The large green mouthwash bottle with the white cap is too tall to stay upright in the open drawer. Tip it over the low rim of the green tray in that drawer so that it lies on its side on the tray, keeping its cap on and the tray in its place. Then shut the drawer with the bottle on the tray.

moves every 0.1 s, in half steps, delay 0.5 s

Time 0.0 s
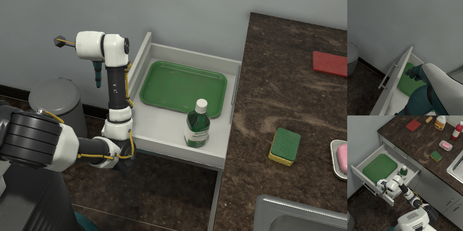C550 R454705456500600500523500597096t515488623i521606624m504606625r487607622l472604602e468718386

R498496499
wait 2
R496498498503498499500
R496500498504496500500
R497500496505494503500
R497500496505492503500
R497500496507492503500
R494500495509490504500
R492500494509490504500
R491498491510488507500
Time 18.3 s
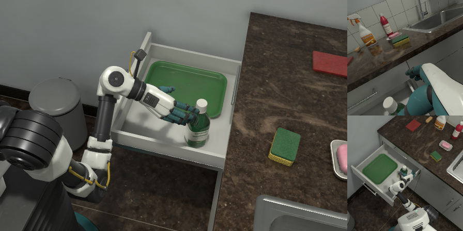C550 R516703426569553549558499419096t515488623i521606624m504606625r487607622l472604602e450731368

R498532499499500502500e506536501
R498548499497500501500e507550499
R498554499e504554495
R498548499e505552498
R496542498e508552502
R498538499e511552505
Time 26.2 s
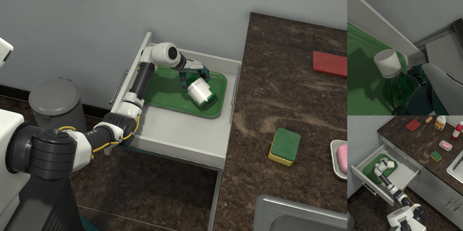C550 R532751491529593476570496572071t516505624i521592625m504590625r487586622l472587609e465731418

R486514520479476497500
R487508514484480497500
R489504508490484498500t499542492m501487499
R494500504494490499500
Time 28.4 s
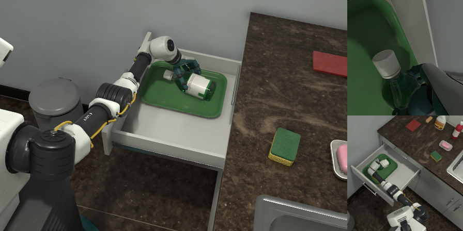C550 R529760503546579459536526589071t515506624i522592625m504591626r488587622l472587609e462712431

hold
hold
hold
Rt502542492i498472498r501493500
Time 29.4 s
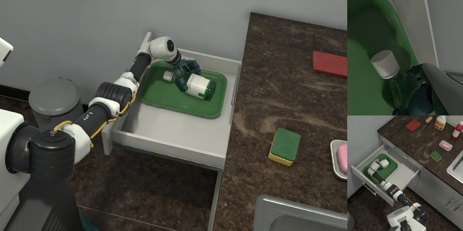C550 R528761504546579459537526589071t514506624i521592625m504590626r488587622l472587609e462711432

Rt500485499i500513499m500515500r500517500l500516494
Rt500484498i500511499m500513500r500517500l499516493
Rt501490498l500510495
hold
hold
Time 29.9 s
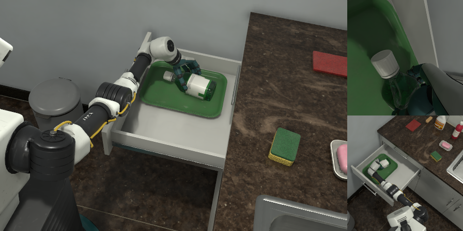C550 R529761504546579459536526590076t515503624i521594625m504592626r488588622l472588609e462711431

hold
hold
Ri500501500
hold
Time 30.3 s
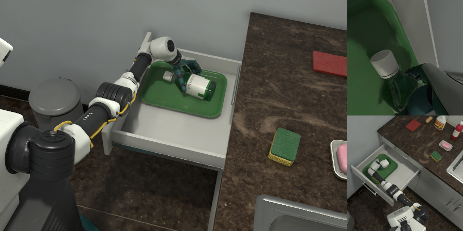C550 R529761503546579459536526589096t515487623i521606624m504606626r488606622l472602604e462711431

hold
hold
hold
hold
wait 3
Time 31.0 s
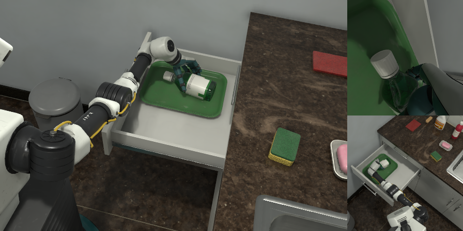C550 R529761503546579459536526589096t515487623i521605624m504607626r488607622l472603603e462711431

hold
R495494496
R490480502
R482462509
R463444522502500496500
R443438533504502495500
R424438540508502493500
R414440542509504491500
R406448540510504487500
R401450542513502486500
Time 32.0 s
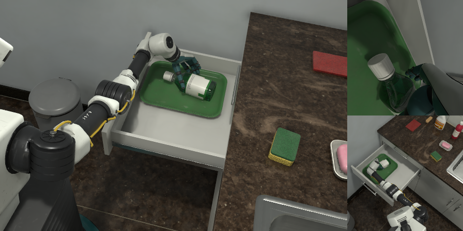C550 R527757505546579459537526589096t515487623i521605624m504607626r488607622l472603603e461710432

R394460539515502487500
R393464536516502485500
R392474533518502484500
R391488531521502483500
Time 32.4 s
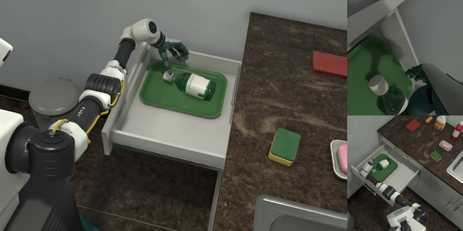C550 R512746514549578462539519590096t515487623i521605624m504607626r488607622l472603603e453706436

R389506525524502482500
R391524520527500480500
R400548511530500479500
R413570502532498479500
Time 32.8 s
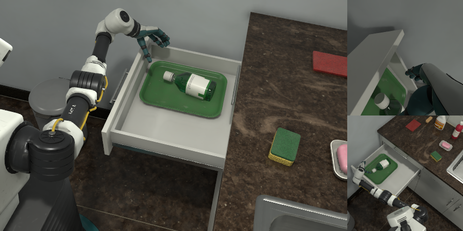C550 R491738523556577469542505591096t515487623i521605624m504607626r488607622l472603603e441706438

R435580487531498481500
R456580475528500482500
R485564466522502486500
R504544467516502490500
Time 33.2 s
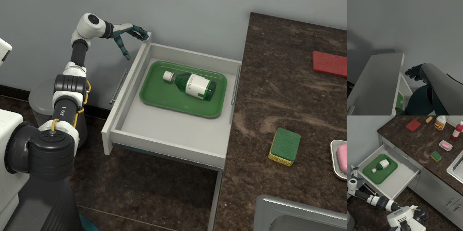C550 R470741529566573482542484589096t515487623i521605624m504607626r488607622l472603603e428709436

R511522476510502493500
R506506487
hold
hold
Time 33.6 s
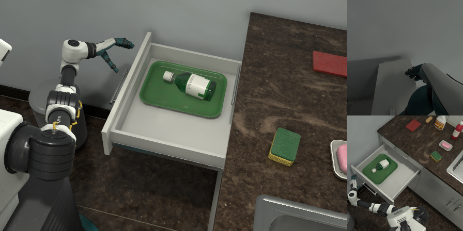C550 R458756527575566496539461584096t515487623i521606624m504607626r488607622l472603603e421721430

hold
hold
hold
R502498501
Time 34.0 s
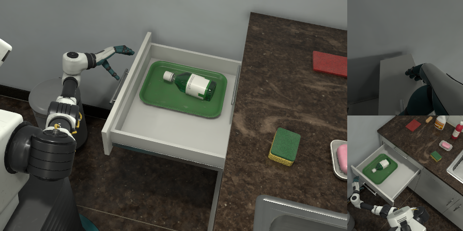C550 R460761524577563500538454581096t515487623i521606624m504607626r488607622l472603603e421729425

hold
hold
hold
hold
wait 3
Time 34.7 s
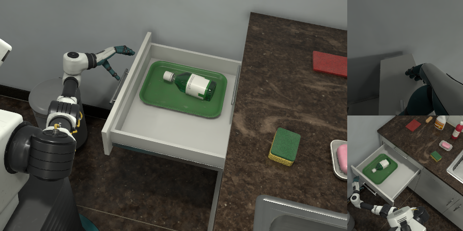C550 R460761524577563499538455581096t515487623i521606624m504607626r488607622l472603603e421728425

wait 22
R513496495502502501500
R529496489503504499500
R551496484504504500500
R567496480504504500500
R591500474504506500500
R610500472504508500500r497501500
R618500469504508502500
R614498469504506502500r496500500
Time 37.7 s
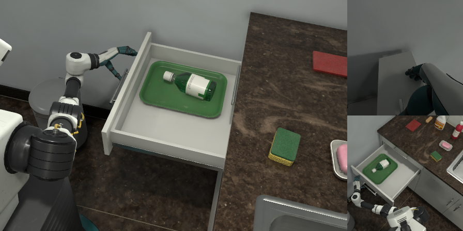C550 R464761523578563499539454580096t515487623i521605624m504607626r488607622l472603603e423729425

R608496471504504502500
R606496472504504502500r495499501
R607494470r495498501
R607494468r494498501
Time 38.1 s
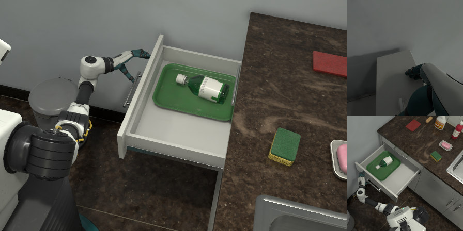C550 R481761519578562499540451577096t515487623i521606624m504607626r491607621l472603603e429736421

R610494467503504504500r494497501
R610494467r493497501
R610494467
R607494468501504503500r493497501
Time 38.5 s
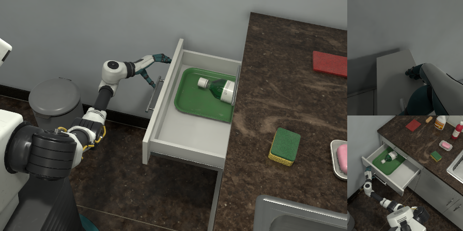C550 R502761514578563499542450576096t515487623i521606624m504607626r491608621l472603603e439740417

R607494468r494496502
R607492468503504504500
R608492467
R606494468503502504500
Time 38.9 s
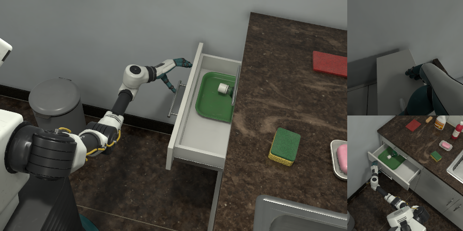C550 R523761509577564499542450576096t515487623i521606624m504607626r489608621l472603603e451741414

R596492470500502504500
R586492472500502504500
R571492476500502504500r497498500
R557492478r498498500
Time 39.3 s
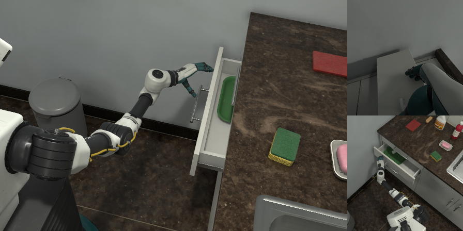C550 R544761504576565499543451575096t515487623i521606624m504607626r487607622l472603603e463738413

R540492481501502503500r498499500
R526492486501500503500r499499500
R514494489
R503494495
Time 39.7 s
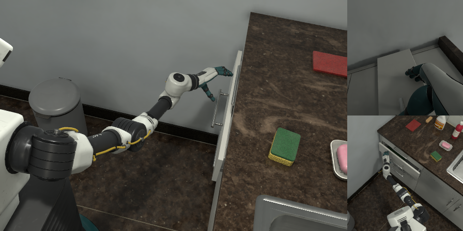C550 R562761499575566499544452576096t515487623i521606624m504607626r486606622l472603603e474732413

R476494500r501501500
R451492506r502502500
R421492508
R405486509r502501500
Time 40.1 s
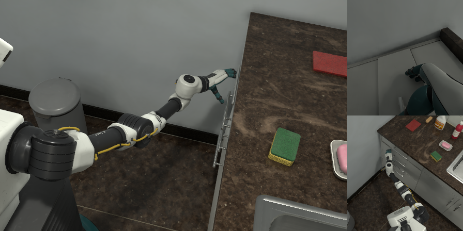C550 R570760497574568499545452576096t515487623i521606624m504607626r485605622l472603603e479726413

R400484506
R409480506500502500500
R428482502
R449484501
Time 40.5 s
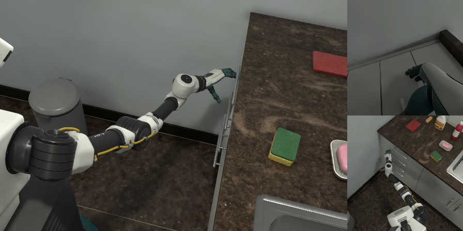C550 R564760498573568499545452575096t515487623i521605624m504607626r486606622l472603603e477729412

R472490498
R489494499
hold
hold
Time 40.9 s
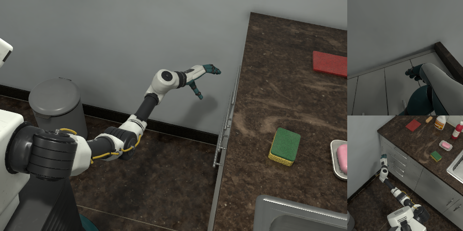C550 R545758500573568499546452575096t515487623i521606624m504607626r488607622l472603603e467739409

hold
hold
R498494499
hold
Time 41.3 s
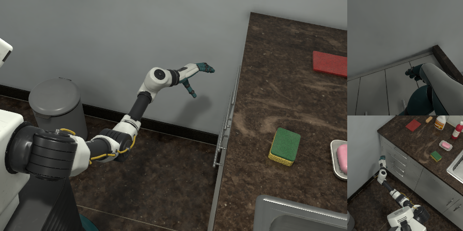C550 R541757500573568498546453575096t515487623i521606624m504607626r488607622l472603603e463742409

hold
R496496498
hold
hold
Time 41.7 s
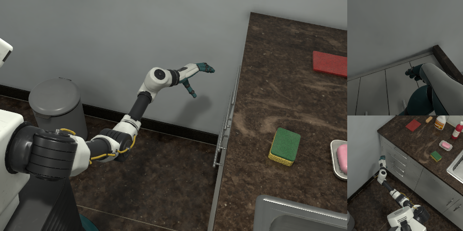C550 R541757500573568498546453575096t515487623i521606624m504607626r488607622l472603603e463742409

hold
hold
hold
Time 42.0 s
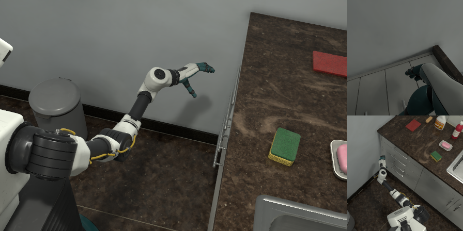C550 R541757500573568498546453575096t515487623i521606624m504607626r488607622l472603603e463742409

hold
R498494499
done
